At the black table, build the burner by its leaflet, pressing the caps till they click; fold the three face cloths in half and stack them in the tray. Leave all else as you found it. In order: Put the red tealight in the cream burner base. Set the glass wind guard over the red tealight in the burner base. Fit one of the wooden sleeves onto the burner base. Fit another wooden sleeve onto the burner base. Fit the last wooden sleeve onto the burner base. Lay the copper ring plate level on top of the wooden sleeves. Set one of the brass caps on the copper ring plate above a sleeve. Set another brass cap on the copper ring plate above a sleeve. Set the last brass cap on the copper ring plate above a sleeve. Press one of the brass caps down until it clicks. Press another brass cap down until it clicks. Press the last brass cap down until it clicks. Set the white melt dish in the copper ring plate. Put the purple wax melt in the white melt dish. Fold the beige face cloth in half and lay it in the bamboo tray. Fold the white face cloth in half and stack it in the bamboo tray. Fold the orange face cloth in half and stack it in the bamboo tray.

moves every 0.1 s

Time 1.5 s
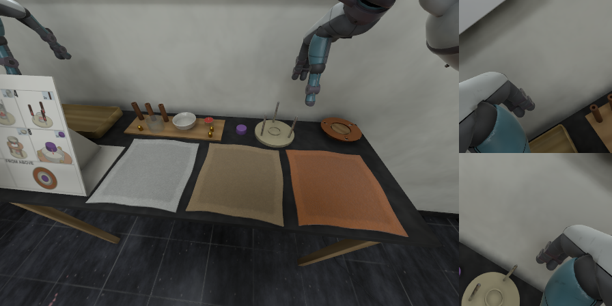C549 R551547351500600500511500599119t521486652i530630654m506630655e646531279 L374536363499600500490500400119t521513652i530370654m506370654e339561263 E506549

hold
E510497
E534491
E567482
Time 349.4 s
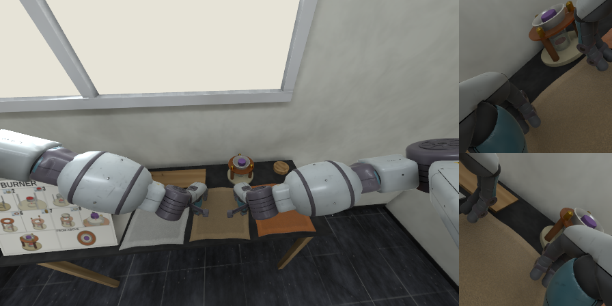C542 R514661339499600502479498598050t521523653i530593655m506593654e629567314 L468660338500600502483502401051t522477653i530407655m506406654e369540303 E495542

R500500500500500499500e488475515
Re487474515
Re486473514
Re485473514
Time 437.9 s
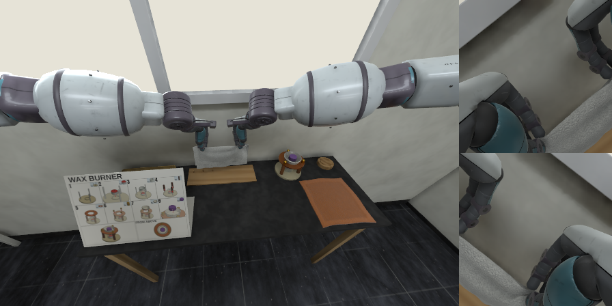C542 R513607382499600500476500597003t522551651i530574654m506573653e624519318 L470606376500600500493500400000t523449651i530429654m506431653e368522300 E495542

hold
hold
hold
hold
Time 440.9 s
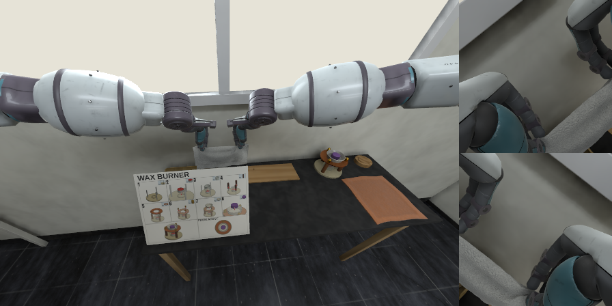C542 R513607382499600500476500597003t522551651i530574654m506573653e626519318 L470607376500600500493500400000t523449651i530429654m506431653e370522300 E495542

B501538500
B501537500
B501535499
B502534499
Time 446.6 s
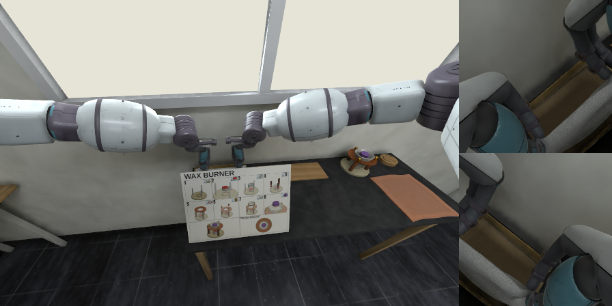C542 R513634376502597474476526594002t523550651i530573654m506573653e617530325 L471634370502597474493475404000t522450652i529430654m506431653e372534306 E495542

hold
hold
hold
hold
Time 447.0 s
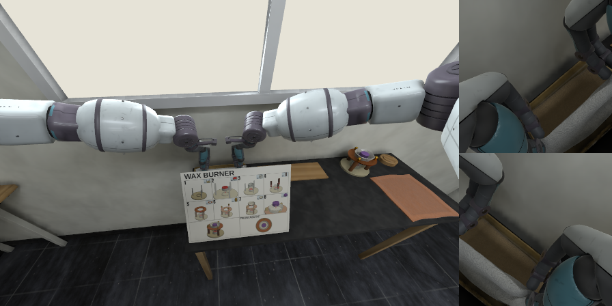C542 R513634376502597474476526594002t523550651i530573654m506573653e617530325 L471634370502597474493475404000t522450652i529430654m506431653e372534306 E495542

hold
hold
hold
hold
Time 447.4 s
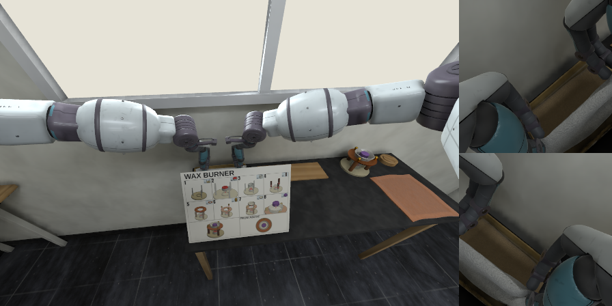C542 R513634376502597474476526594002t523550651i530573654m506573653e617530325 L471634370502597474493475404000t522450652i529430654m506431653e372534306 E495542

hold
hold
hold
hold
R500502500 L500502500
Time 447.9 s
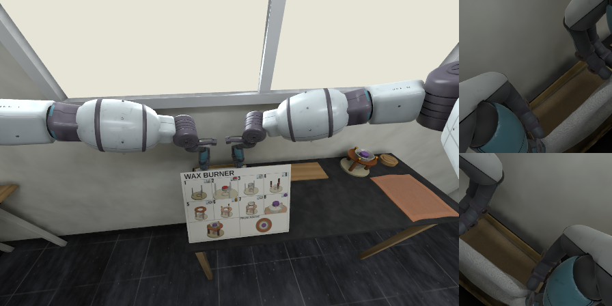C542 R513634376502597474476526594002t523550651i530573654m506573653e617530325 L471634370502597474493475404000t522450652i529430654m506431653e372534306 E495542

R500505500 L501505500
R500508501500499500500 L501509501
R500510503 L501510503
R500509505 L500510505
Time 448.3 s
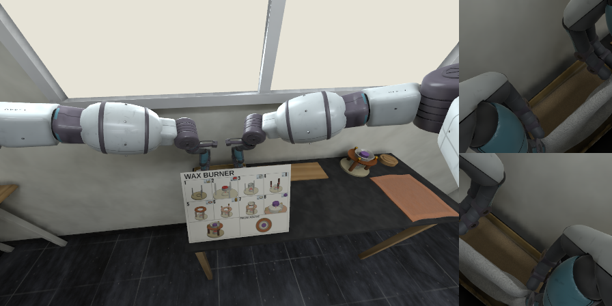C542 R513637376503597474475526593002t523550651i530573654m506573653e616532326 L471637370502597474493474404000t522450652i529430654m506431653e373536307 E495542

R499508507501500500500 L499508507
R499507508 L499507508
R499508508 L500508508501499499500
R499508508 L500508508e504503503
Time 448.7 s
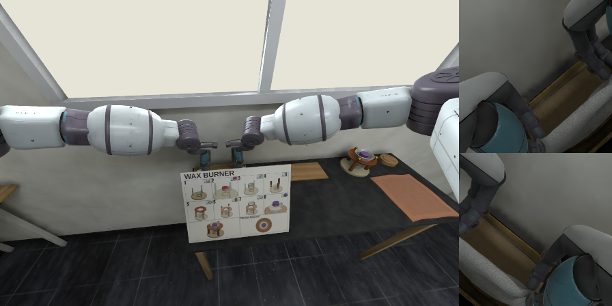C542 R512641380503597475475525594002t523550651i530573654m506573653e615534327 L471641374503597475494475403000t522450652i529430654m506431653e374539308 E495542

R499508508501500500500 L499508508501500500500
R499507509 L499507509
R500508508e494502504 L499509508
R499508508 L499508508
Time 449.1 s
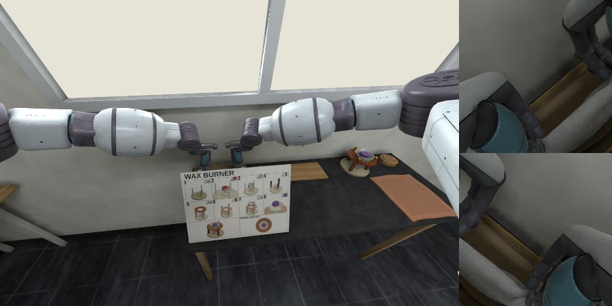C542 R512644383503597476475524594002t523550651i530573654m506573653e612536328 L470644377503597475494476403000t522450652i529430654m506431653e376540309 E495542

R499508508501500500500 L499507508
R499507508 L499507508501500500500
R499508508 L499508507
R499508508 L499508508
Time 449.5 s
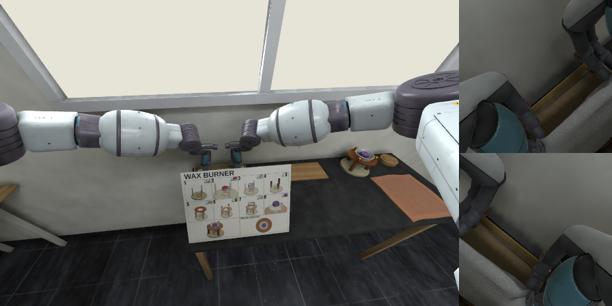C542 R511648387503597476475524594002t523550651i530573654m506573653e610538329 L470648380503597476494476403000t522450652i529430654m506431653e377543310 E495542

R500508508 L499508509501500500500
R500508508501500500500 L499508509
R499508508 L499508508e506502504
R499508508 L500507507
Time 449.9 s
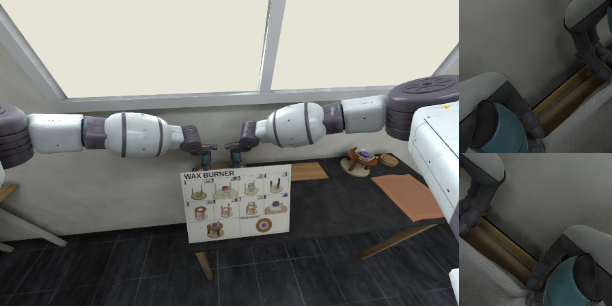C542 R511651390503597477475523594002t523550651i530573654m506573653e608540330 L470651384503597476494477403000t522450652i529430654m506431653e379545312 E495542

R499507509 L500507508501500500500
R499508508501500500500 L499509508
R499508508 L499508508
R500507507 L499506507
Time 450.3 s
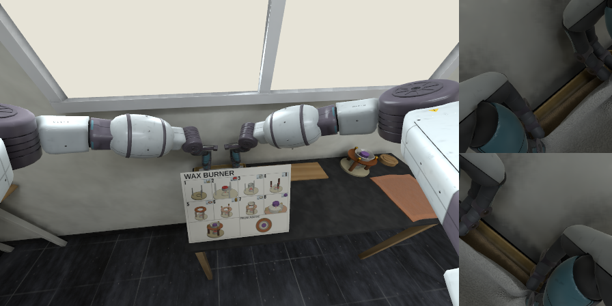C542 R511655394503597477475522594002t523550651i530573654m506573653e606543332 L469655388503597477494477403000t522450652i529430654m506431653e381547313 E495542

R500506506 L499506506501500500500
R499503504e496500502 L499504504
R499502502e497498501 L500503503
hold
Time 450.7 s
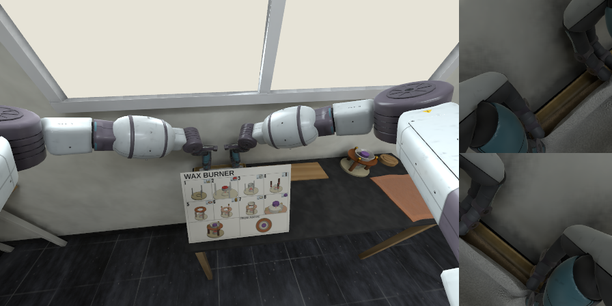C542 R511656396503597478475522594002t523550651i530573654m506573653e604543332 L469657390503597478494478403000t522450652i529430654m506431653e382548314 E495542

hold
hold
R500500501
hold
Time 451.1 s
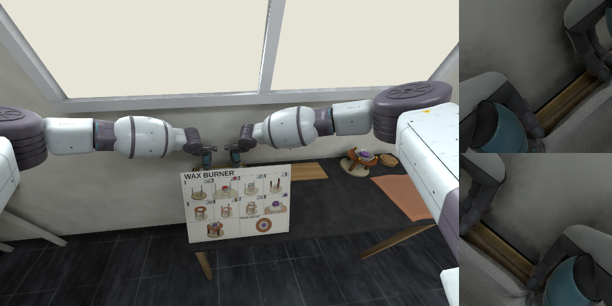C542 R511657396503597478475522594002t523550651i530573654m506573653e604544332 L469657390503597478494478403000t522450652i529430654m506431653e382548314 E495542

hold
Rt501517493 Lt502480492i500515494
Rt501510496i499492497m500499499 Lt501488495i501509496m500501499
Rt499496501i499501500m500504501 Lt500503499i501498499m500493501
Rt499486502i500507501m500508502 Lt499514501i500490500m500488502
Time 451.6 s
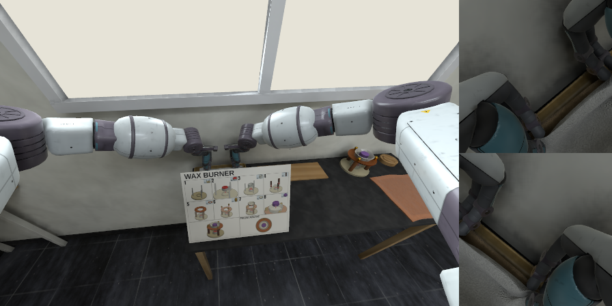C542 R511657396503597478475522594004t522549651i530573654m506574653e604544332 L469657390503598478494478403001t522450652i530429654m506429653e382548314 E495542

Rt499484502i500508501m500508502 Lt499516502i500489501m500488502
Ri500507501m500505501 Lt499513502m500493501
Rt500495500i500503500 Lt500505500i500497500m500498500
Rt500499500 Lt500501500
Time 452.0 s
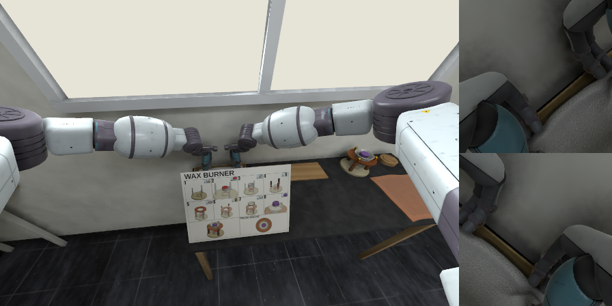C542 R511657396503597478475522594027t521534653i530582655m506582655e604544332 L469657390503597478494478403027t521466653i530418654m506418655e382548314 E495542

hold
Ri500499500
hold
hold
R500495499501500501500 L500495499
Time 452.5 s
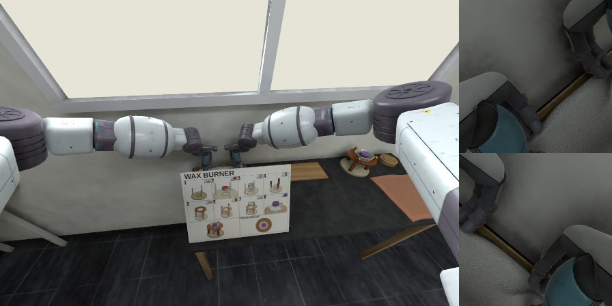C542 R511657396503597478475522594027t521534653i530581654m506582655e604544332 L469657390503597478494478403027t521466653i530418654m506418654e382548314 E495542

R501488498 L500488498501500501500
R501481497502500500500 L500480498502500501500
R501477496503500500500 L500477497502500501500e495485497
R501476494503500501500 L499475494502500500500e493483496
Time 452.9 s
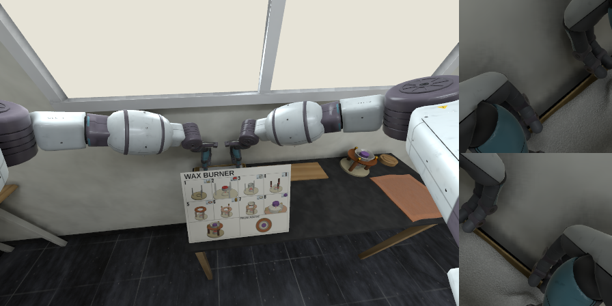C542 R511648395502598482475518595027t521534653i530581654m506582655e608540331 L469648389502598481494481402027t521466653i530418654m506418654e381544312 E495542

R502476493503501501500t500498500i500502500m500502500e511485494 L500475492503500500500t500502500i500499500m500498500
R502477490503500500500e510485494 L500476491503500501500
R502475490503500500500i500502500e512486492 L500477490503500501500i500498500
R503478489503500500500t500497500i500503500m500503500e512488492 L500477489503500500500t500503500i500497500m500497500
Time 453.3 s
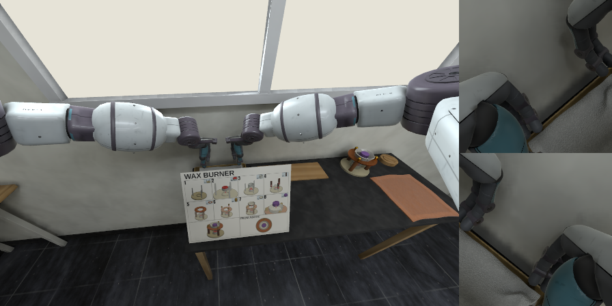C542 R512638391501599487475513596031t521532653i530583655m506584655e613534328 L469638385501599486494486401031t521468653i530417654m506416654e377538309 E495542

R502477488503500500500t500499500i500502500m500501500 L500477488503500500500t500501500i500498500m500499500
R502478488503500500500t500496500i500505500m500504500 L500477488503500501500t500504500i500496500m500496500
R502477489503500500500t500499500i500502500m500501500 L500477489504500501500t500501500i500499500m500499500
R503477489503500500500t500496500i500504500m500504500 L500477489504500500500t500505500i500496500m500496500
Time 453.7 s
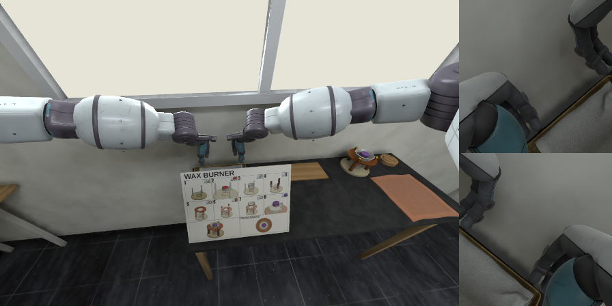C542 R513628386501600492475508597037t521530653i530587655m506587655e618530324 L469627380500600492494492401037t521470653i530413654m505413655e372533306 E495542

R503478489503500500500t500498500i500501500m500501500e510488491 L500478489503500500500t501502500i500499500m500499500e492488492
R502480490503500501500t501495500i500504500m500504500e508488492 L500480490502500501500t501505500i500496500m500496500e494487493
R502483492502500500500t501495500i500505500m500505500 L500482492502500501500t500505500i500495500m500495500e495490494
R502489494501500500500 L500489494501500500500e496494496
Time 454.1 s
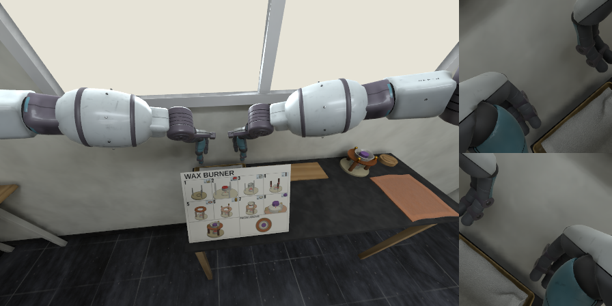C542 R514620383500600496475504597045t521525653i530591655m506591655e622525321 L469620377500600495494495400046t521475653i530409654m505409655e369529303 E495542

R501493496501500500500 L500493496501500500500
R500497498t500499500 Lt500501500
hold
L500500500
hold
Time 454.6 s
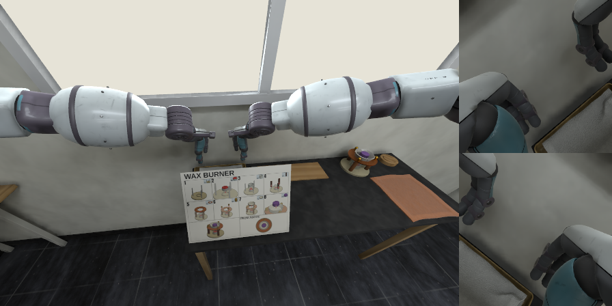C542 R514618381500600497475503597050t522523653i530593655m506593655e623525320 L469618375500600496494496400050t521477653i530407654m505407655e369528301 E495542

hold
B500499500
B500498500
B500496500
B500494500
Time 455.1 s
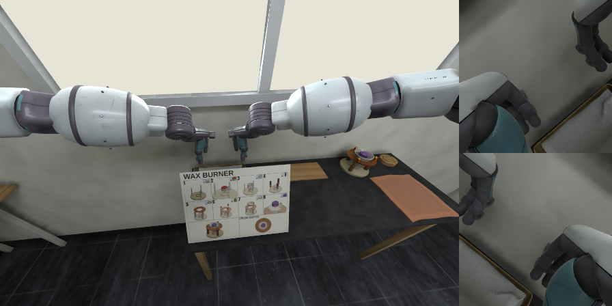C542 R514618381500600497475503597050t522523653i530593655m506593655e624525320 L469618375500600496494496400050t521477653i530407654m505407655e369528301 E495542

B500493500
B500492500
B500490500
B500488500
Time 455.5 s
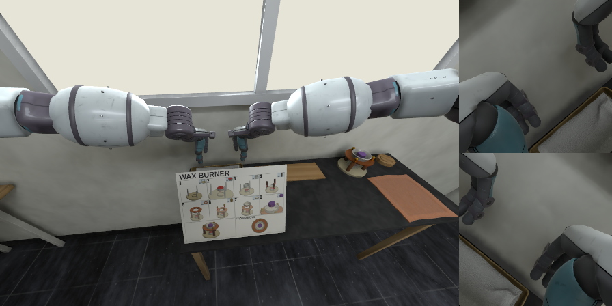C542 R514618381500600497475503597050t522523653i530593655m506593655e623525320 L469618375500600496494496400050t521477653i530407654m505407655e368528301 E495542

B499487500
B499486499
B500484499
B500483500
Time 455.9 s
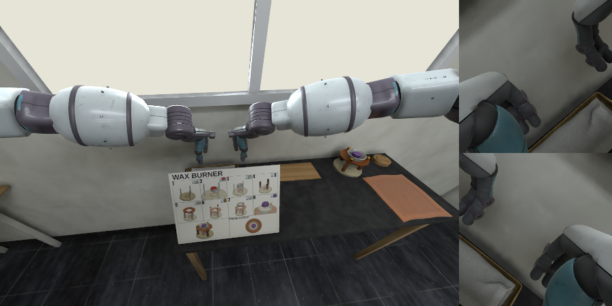C542 R514618382500600497475503597050t522523653i530593655m506593655e622525320 L469618376500600496494496400050t521477653i530407654m505407655e368528302 E495542

B500481500
B500480500
B499479500
B499477500
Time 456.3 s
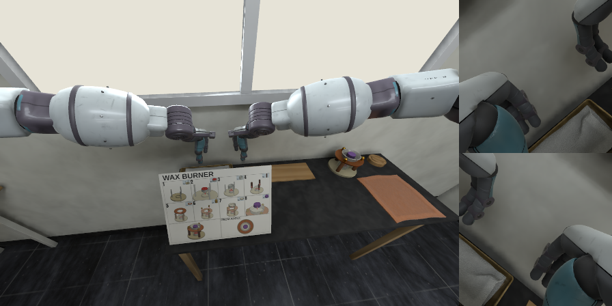C542 R514618381500600497475503597050t522523653i530593655m506593655e622525319 L469618375500600496494496400050t521477653i530407654m505407655e367528301 E495542

B500476499
B500475499
B499473500
B499472500
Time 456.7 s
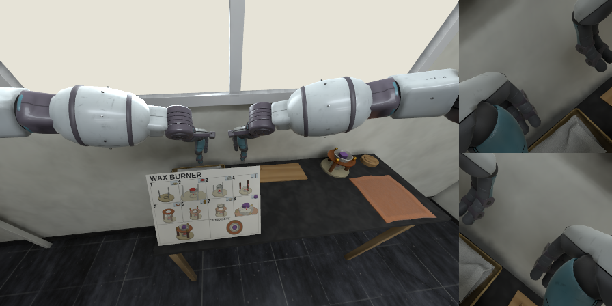C542 R514618381500600497475503597050t522523653i530593655m506593655e622525319 L469618375500600496494496400050t521477653i530407654m505407655e367528301 E495542

B500471500
B500470500
B499469500
B499468499
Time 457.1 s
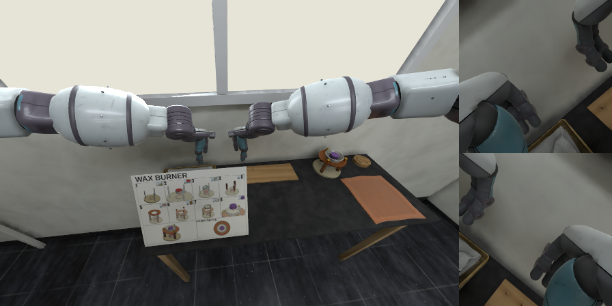C542 R514618381500600497475503597050t522523653i530593655m506593655e622525320 L469618375500600496494496400050t521477653i530407654m505407655e367528301 E495542

B499467499
B499466500
B499466500
B500465499
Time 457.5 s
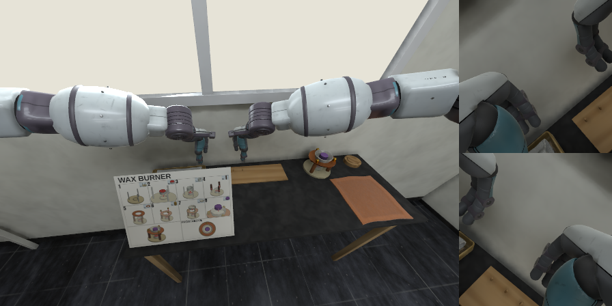C542 R514618381500600497475503597050t522523653i530593655m506593655e621525320 L469618375500600496494496400050t521477653i530407654m505407655e367528301 E495542

B500464499
R500500501 B499463500
B499462500
B499461499
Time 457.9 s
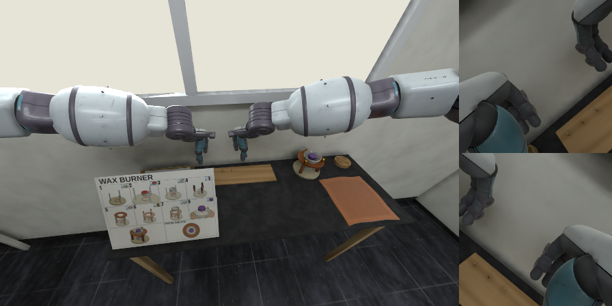C542 R514618382500600497475503597050t522523653i530593655m506593655e621525320 L469618375500600496494496400050t521477653i530407654m505407655e366528301 E495542

B499461499
B499461500
B500460500
B500460499
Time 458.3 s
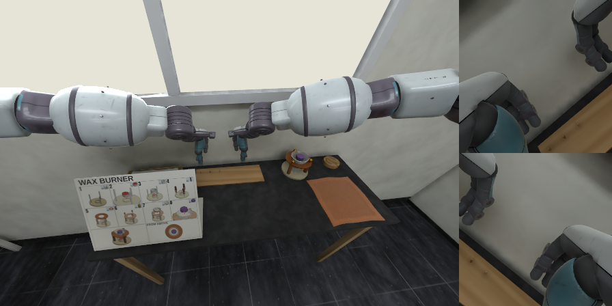C542 R514618382500600497475503597050t522523653i530593655m506593655e623525320 L469618375500600496494496400050t521477653i530407654m505407655e369528302 E495542

B499460499
B499459500
B499459500
B499459499
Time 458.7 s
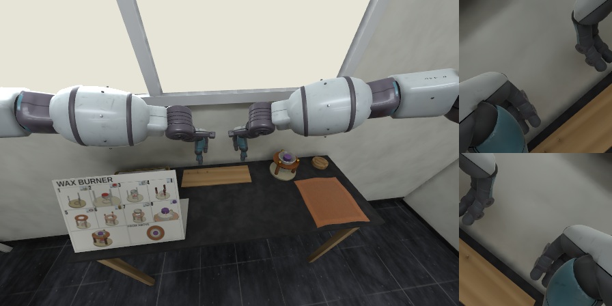C542 R514618382500600497475503597050t522523653i530593655m506593655e621525320 L469618375500600496494496400050t521477653i530407654m505407655e366528301 E495542

B499459499
B499458500
B499458500
B499459499
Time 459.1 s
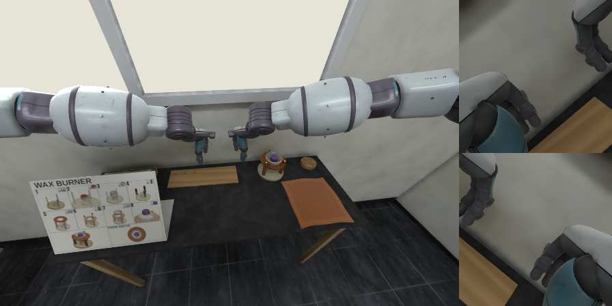C542 R514618382500600497475503597050t522523653i530593655m506593655e621525319 L469618375500600496494496400050t521477653i530407654m505407655e366528301 E495542

B500459499
B500459500
B499460500
B499460499
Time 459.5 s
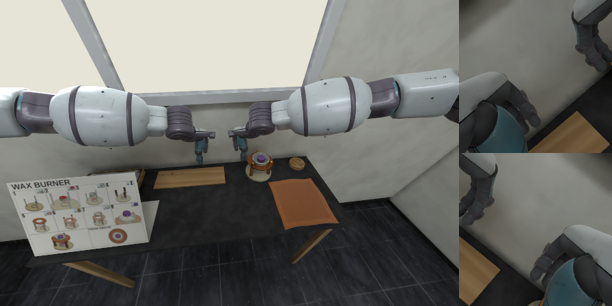C542 R514618381500600497475503597050t522523653i530593655m506593655e621525319 L469618375500600496494496400050t521477653i530407654m505407655e366528301 E495542

B499460499
B499461500
B499461500
B499462499
